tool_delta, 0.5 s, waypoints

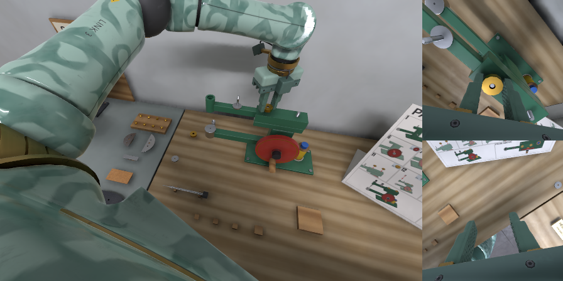R 492 279 29, 11 98 17, 81 1 -59, 49. L 167 362 411, 0 100 1, 95 0 31, 29. Base. Head 36 52. Camera 602, 0 79 61, 100 0 0

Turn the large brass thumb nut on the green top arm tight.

R500500500 L498500501500499614471 B500500500
